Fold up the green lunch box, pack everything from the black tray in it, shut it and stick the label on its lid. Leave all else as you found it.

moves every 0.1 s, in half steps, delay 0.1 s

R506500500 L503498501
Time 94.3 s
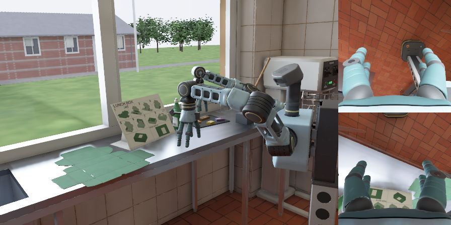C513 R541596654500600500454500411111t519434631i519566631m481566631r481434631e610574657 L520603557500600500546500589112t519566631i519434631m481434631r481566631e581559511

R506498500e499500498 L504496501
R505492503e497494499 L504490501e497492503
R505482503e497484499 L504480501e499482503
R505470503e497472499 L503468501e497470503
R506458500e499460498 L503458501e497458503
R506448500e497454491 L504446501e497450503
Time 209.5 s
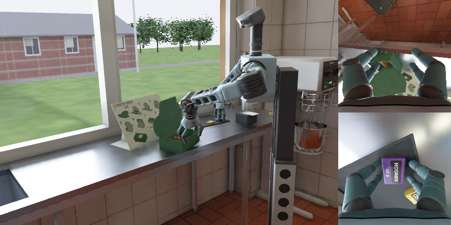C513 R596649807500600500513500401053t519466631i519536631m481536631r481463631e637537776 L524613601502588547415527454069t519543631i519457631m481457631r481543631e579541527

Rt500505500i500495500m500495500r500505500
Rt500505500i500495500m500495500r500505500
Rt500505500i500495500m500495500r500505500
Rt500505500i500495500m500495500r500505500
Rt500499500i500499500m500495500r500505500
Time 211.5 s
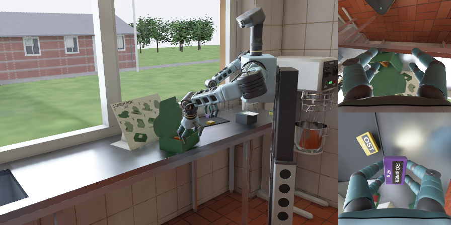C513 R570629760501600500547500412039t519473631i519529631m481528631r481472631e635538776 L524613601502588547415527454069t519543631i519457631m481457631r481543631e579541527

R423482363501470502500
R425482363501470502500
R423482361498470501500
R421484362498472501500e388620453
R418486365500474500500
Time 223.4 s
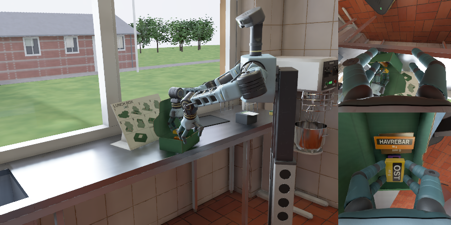C513 R509631672502600501586499449034t519476630i519526631m481526631r481475631e568578720 L524613600502588548415527454069t519543631i519457631m481457631r481543631e579541527

R501578504
R502550506499500504500
hold
hold
R503502503
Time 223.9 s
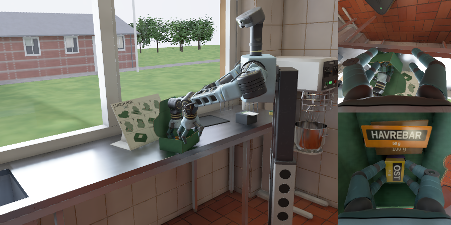C513 R509643672500600500586500449034t519476630i519526631m481526631r481475631e569580718 L524613601502588548415527454069t519543631i519457631m481457631r481543631e579541527

hold
hold
Rt500505499i500491498m500491498r500508498
Rt499500500i500501500m500501500r500501500
Rt500498500i500502500m500502500r500498500
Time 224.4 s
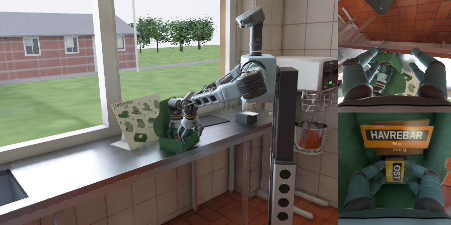C513 R509644672500600500586500449037t518475631i519528631m481527631r481474631e570581718 L524613601502588548415527454069t519543631i519457631m481457631r481543631e579541527

Rt500496500i500504500m500504500r500496500
Rt501491500i500508500m500508500r500491500
Rt500491500r500491500
Rt500494500i500505500m500505500r500494500
hold
hold
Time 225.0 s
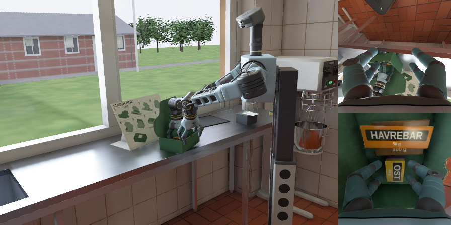C513 R509644672500600500586500449054t519465631i519535631m481535631r481465631e570580718 L524613601502588548415527454069t519543631i519457631m481457631r481543631e579541527

hold
R503472501
R503424501
R511386513496502501500
R526376534492506501500
R547396565485512501500
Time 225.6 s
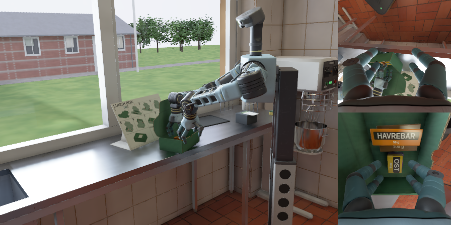C513 R510629673499600499585500448054t519465631i519535631m481535631r481465631e569578724 L524613601502588548415527454069t519543631i519457631m481457631r481543631e579541527

R567430596479518501500
R583458618475522502500
R591474630473522502500
R595480633473524502500
R594482631473524501500
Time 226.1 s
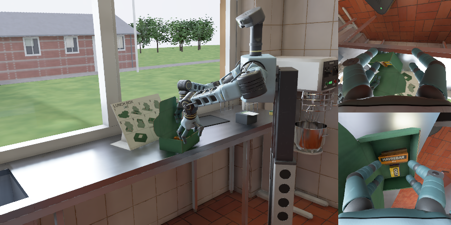C513 R525619695494598482577493436054t519465631i519535631m481535631r481465631e588581750 L524613601502588548415527454069t519543631i519457631m481457631r481543631e579541527

R594482631473524501500
R594482631473524501500
R594484631472524503500
R595484629472524503500
R588484620473522502500
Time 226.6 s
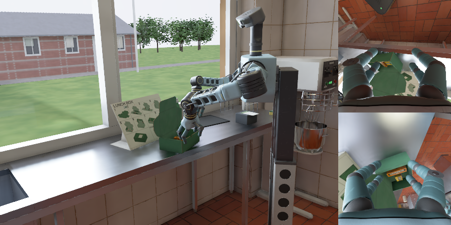C513 R544616722487592464565480426054t519465631i519535631m481535631r481465631e621568771 L524613601502588548415527454069t519543631i519457631m481457631r481543631e579541527

R576482603478518503500
R552484575484514503500
R527488544
hold
hold
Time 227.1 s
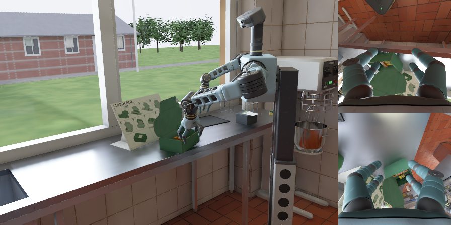C513 R553613736482588456558473423054t519465631i519535631m481535631r481465631e632535776 L524613601502588548415527454069t519543631i519457631m481457631r481543631e579541527

hold
hold
hold
hold
hold
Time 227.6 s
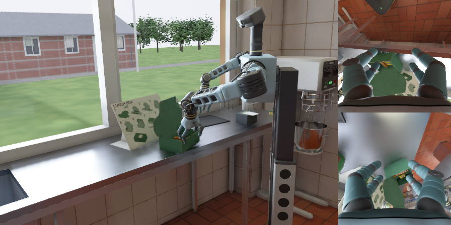C513 R554613736482588456558473423054t519465631i519535631m481535631r481465631e632534776 L525613601502588548415527454069t519543631i519457631m481457631r481543631e579541527

R504500499
R504500499
hold
hold
B500501499
B502506490
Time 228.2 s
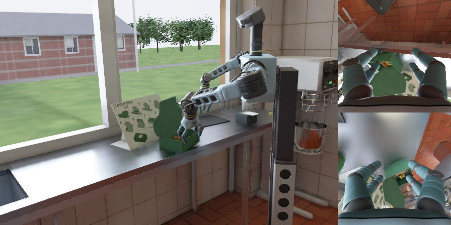C513 R554613736482588456558473423054t519465631i519535631m481535631r481465631e632534776 L524613601502588547415527454069t519543631i519457631m481457631r481543631e579541527

B506516475
B511527458
B514535445
B516540437
B517541436
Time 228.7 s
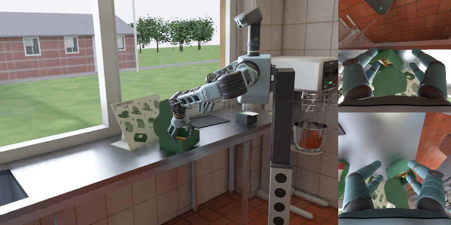C513 R560613734475588459545473415054t519465631i519535631m481535631r481465631e644534761 L509613605510588547409527469069t519543631i519457631m481457631r481543631e550541524

B516537441
B513530451
B508521466
B504511483
hold
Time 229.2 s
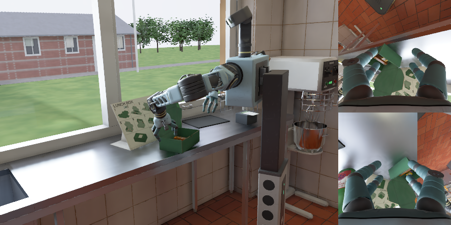C513 R565613731469588464531473409054t519465631i519535631m481535631r481465631e653534745 L494614612517588545405527483069t519543631i519457631m481457631r481543631e523541525

hold
hold
hold
hold
hold
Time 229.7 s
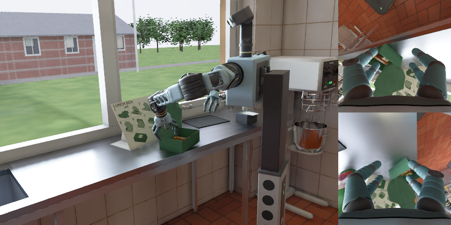C513 R566613732469588464531473409054t519465631i519535631m481535631r481465631e652534745 L495613613517588544405527483069t519543631i519457631m481457631r481543631e523541526

hold
hold
hold
hold
hold
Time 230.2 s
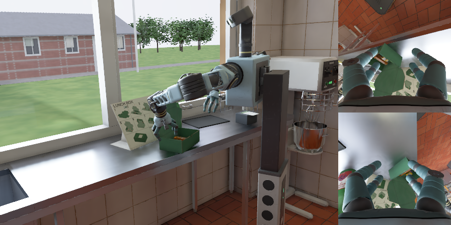C513 R566613732469588464531473409054t519465631i519535631m481535631r481465631e652534745 L495613613517588544405527483069t519543631i519457631m481457631r481543631e523541525

R465492497497482518500t500503500i500496500m500496500r500504500 L484494528516518505500t500496500i500503500m500503500r500497500
R431486495494464534500t500505500i500495500m500495500r500505500 L466488557533536510500t500488500i500512500m500512500r500488500
R403482494490452547500i500495500m500495500r500505500 L453482581545550515500t500488500
R391484496490446552500t500505500i500495500m500495500r500505500 L447480589549554515500t500488500i500512500m500512500r500488500
R387484491490444554500t500505500i500495500m500495500r500505500 L446480592552556517500t500499500i500502500m500502500r500498500
